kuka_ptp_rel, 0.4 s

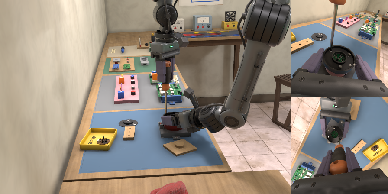R joints 87 -6 -130 90 -51 -3 -129, 374 29 204, 1 -1 -100, 72 70 0, 33. L joints 28 26 -115 59 42 21 -125, 343 37 57, 43 -85 -31, -89 -45 0, 81. Torso joints 667. Base. Camera 505 1181 544, -5 -94 -33, -100 7 -4

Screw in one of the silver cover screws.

R: PTP_REL {A1 -8.88, A2 5.22, A3 11.69, A4 -3.15, A5 -10.88, A6 -7.33, A7 33.37}
R: GRIP(19.5)
L: GRIP(71.9)
